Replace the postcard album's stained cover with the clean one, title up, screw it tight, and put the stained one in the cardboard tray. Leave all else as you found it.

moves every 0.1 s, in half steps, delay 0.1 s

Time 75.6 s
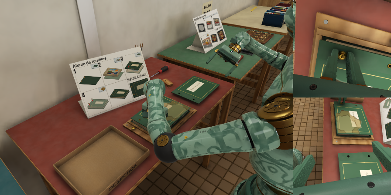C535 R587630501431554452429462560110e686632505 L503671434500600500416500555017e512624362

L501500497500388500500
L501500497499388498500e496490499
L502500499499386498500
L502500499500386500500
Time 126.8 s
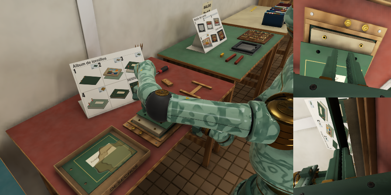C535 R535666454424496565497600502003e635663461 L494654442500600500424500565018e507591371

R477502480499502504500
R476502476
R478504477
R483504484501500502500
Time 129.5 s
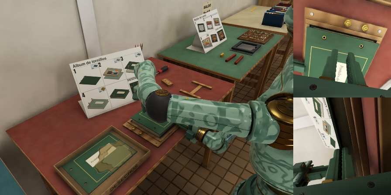C535 R528670448426497567496600500003e628662452 L494654442500600500424500565018e507591371

hold
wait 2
R502500499500500500511
hold
hold
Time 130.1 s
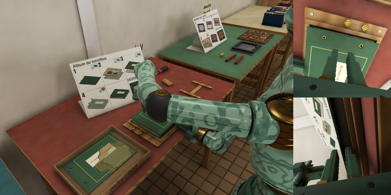C535 R528671448426497567496600501014e629662452 L494654442500600500424500565018e507591371

hold
R501500497
R505498494
R510498493 L500498500500478500500
R518498490 L500498500498440501500
R525494499497498497500e517506516 L502500499498412501500
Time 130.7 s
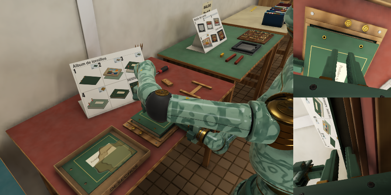C535 R529671447426497567496600501014e629663452 L494654442500600500420500560018e507590371

R534486515496498493500e527506533 L502500499500402500500
R540478534495500491500 L502498499500400500500
R543474552492500488500 L502498499500400500500
R545472565489500485500 L500498500500400500500
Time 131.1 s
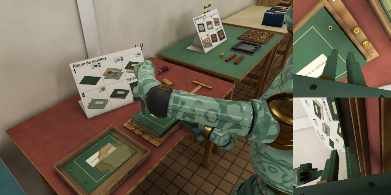C535 R536668450425502566501600498014e635664458 L494654442500600500400500495018e507586372

R545472572485500479500 L501498502500400500500
R545472578480500477500e544492555 L502498499500400500500
R544472581478502475500e539488553 L502498499500400500500
R541472577477502474540e532488542 L502500499500400500500
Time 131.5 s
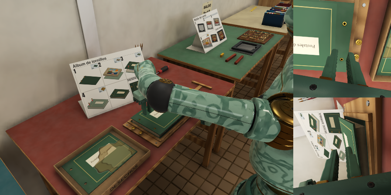C535 R546662465426520564515598487014e646664470 L494654442500600500430500429018e508582373

R537476572477498472500 L500498500500402500500e508472512
R531480566478496471500 L499498498500402500500
R527482559478494471500 L500498500500400500500e503490503
R522484552478492471500 L497500499500422500508
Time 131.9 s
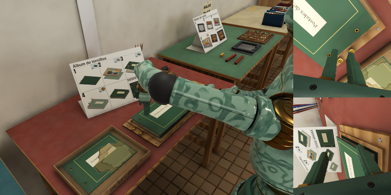C535 R554657481431544557535590472054e652661478 L494654442500600500496500400018e510577375

R522484550480492470500 L489502499500458500500
R524484549478492471500 L481506500500482500500
R524484549478492471500 L472512498500484500500e495526504
R523484547478492471500 L468518497500476500500e495532504
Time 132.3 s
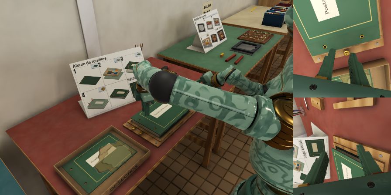C535 R559654492439566544554575462054e650658483 L492654442500600500534500406026e510577376

R522484545481492472500 L466524498500470500500
R520486538483494478500 L466524498500466500500
R515490527488496483500 L468526499500466500500
R509494514493498490500 L468524499501466502500
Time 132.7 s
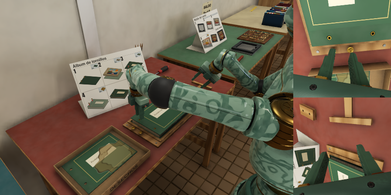C535 R563651501451582530570558457054e645653488 L484659442500600500553500415026e509583377

L468524499501468502500e502530512
L474518498500474500500e501530510
L483512499500482500500e502520508
L491506499501490502500
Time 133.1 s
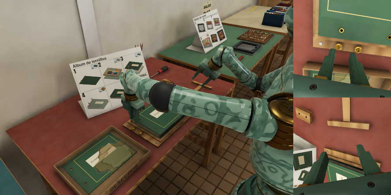C535 R564650503455585527573553456054e644651490 L478664442501600500571499430026e510589380

L497502499
hold
hold
R500498500 L500508500500500500488
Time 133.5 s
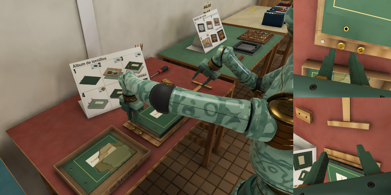C535 R564650503455585527573553456054e644651490 L477665442500600500574500433026e510590381

L498518501
L498530501
L498536501
L500534500
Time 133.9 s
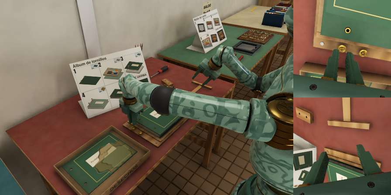C535 R564650503455585527573553456054e644651490 L476670442500600500575500433014e511593382

L500528500
L502520499
L502512499
L500506500
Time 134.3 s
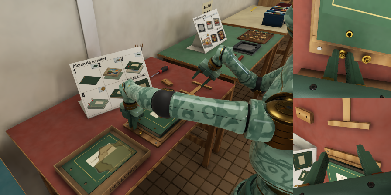C535 R564650503455585527573553456054e644651490 L476676442500600500574500433014e511597383

L500504500
hold
hold
L499504498500500500486
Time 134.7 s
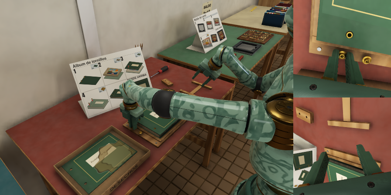C535 R564650503455585527572553456054e644651490 L476676442500600500574500433014e512598383

hold
hold
hold
L501502497
L501498497
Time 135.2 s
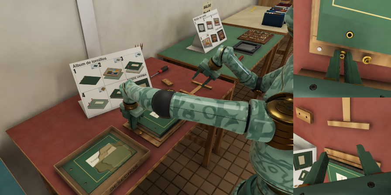C535 R564650503455585527572553456054e644651490 L476676442500600500574500433009e512597383

L500486500
L500468500
L505452503
L512444511
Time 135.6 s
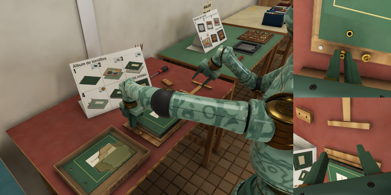C535 R564650503455585527573553456054e644651490 L476673442500600500575500433009e511596382

L519450519500494500500
L525462526500486500500
L525478526498480501500
L522490525499476498500
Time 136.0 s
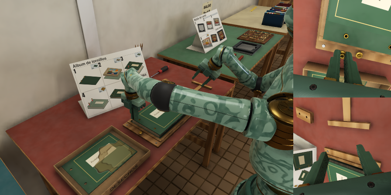C535 R564650503455585527573553456054e644651490 L479663446500600500578501437009e511589383

L518496517499476498500
L512500511500484500500
L506500506501490502500
hold
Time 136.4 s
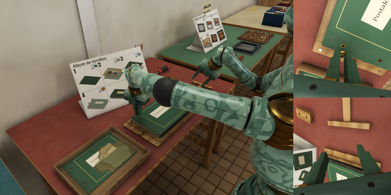C535 R564650503455585527573553456054e644651490 L483662450500600500587500450009e513589387

hold
hold
L502504499e501496504
L502510499
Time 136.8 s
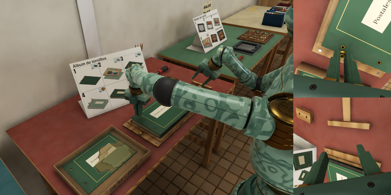C535 R564650503455585527573553456054e644651490 L483662450500600500588500452009e513588387

L502518499
L502526499
L502524499
L502518499
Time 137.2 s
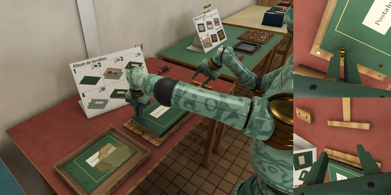C535 R564650503455585527572553456054e644651490 L484666450500600500588500452009e514590388

L502514499
L500510500
L500506500
hold
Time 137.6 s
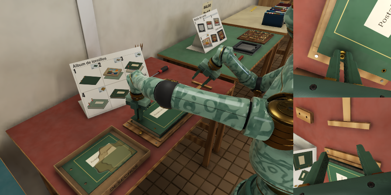C535 R564650503455585527573553456054e644651490 L484669450500600500588500452009e514592388

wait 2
L500502500
L501500502
L503500503
L504500501
L503500497
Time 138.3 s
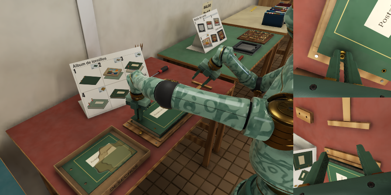C535 R564650503455585527573553456054e644651490 L484669450499600500588500452009e514592388

L503500495
L501500496
L497500497
L496500501
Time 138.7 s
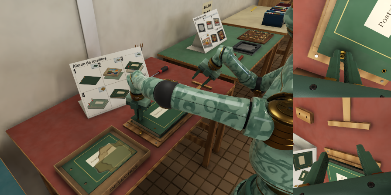C535 R564650503455585527572553456054e644651490 L484669450500600500588500452009e514592388

L497500503
L499500504500500500500
L503500501
L501502497
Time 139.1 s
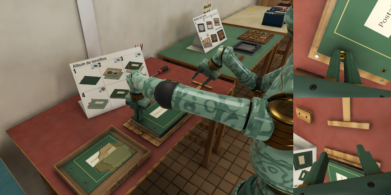C535 R564650503455585527573553456054e644651490 L483669451500600500587500452009e514592389

hold
hold
L502504499
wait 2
L501502497
L502500499
L504500501
L506500505
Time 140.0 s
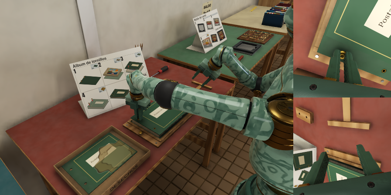C535 R564650503455585527573553456054e644651490 L483669451500600500587500452009e514592388

L507500502
L508500500
L507500496
L506500494
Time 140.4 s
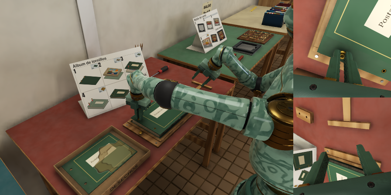C535 R564650503455585527573553456054e644651490 L484669451499600500588501452009e514592388

L504500492
L500500494
L498500494
L496500495
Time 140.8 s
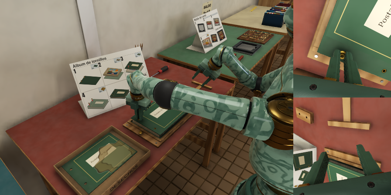C535 R564650503455585527572553456054e644651490 L484669450500600501587501452009e513592387

L494500495
L493500498
L494500502
L495500506
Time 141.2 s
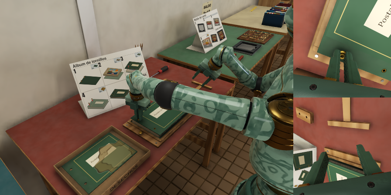C535 R564650503455585527572553456054e644651490 L484669450500600500587500451009e514592388

L500500506
L502500506
L503500501
L504500499
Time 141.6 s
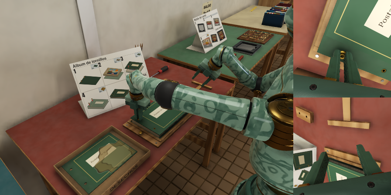C535 R564650503455585527573553456054e644651490 L483669450500600500588500452009e514593389

L504502499
L504504499
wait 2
L504500499
L504496499
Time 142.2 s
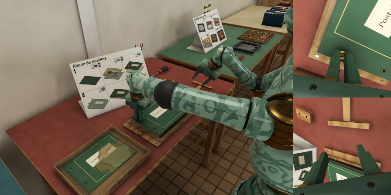C535 R564650503455585527573553456054e644651490 L483669450499600500588500452009e514592388

L504486501
L504476501
L503466501
L501466502
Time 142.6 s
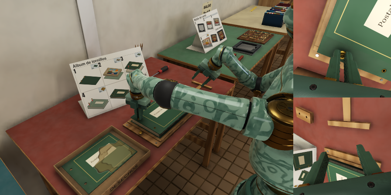C535 R564650503455585527573553456054e644651490 L484667450500600500587500452009e514591388

L500472500
L500486500
L500494500
L502498499
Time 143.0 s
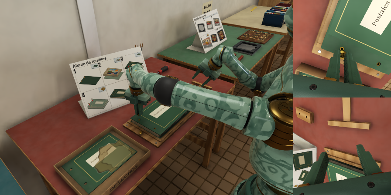C535 R564650503455585527573553456054e644651490 L484662451500600500588500452009e513588387

hold
hold
L499504498
L499510498
L501520496
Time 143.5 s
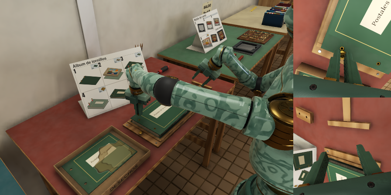C535 R564650503455585527573553456054e644651490 L484662451500600500587500452009e513588387

L501526496
L499524496
L499520498
L500512500
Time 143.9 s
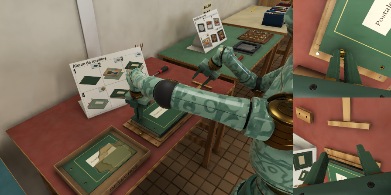C535 R564650503455585527573553456054e644651490 L484667450500600500587500452009e513591387

L502508499
L502508499
hold
L501510497
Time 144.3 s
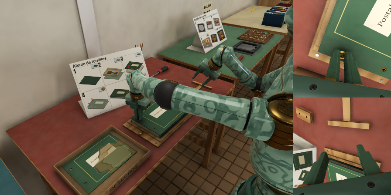C535 R564650503455585527572553456054e644651490 L483668450500600500588500452009e513592388

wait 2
L502506499e504496505
L502502499
L503500501
hold
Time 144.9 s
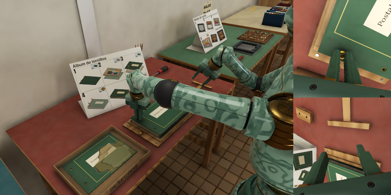C535 R564650503455585527573553456054e644651490 L483668450500600500587500452009e514591388

L504500499
L503498497
L501498496
L498498494
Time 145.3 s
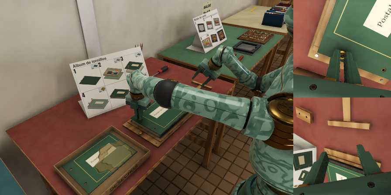C535 R564650503455585527573553456054e644651490 L484668450500600500587500452009e514591388

L497500497
L496500499
L496500501
L499500503
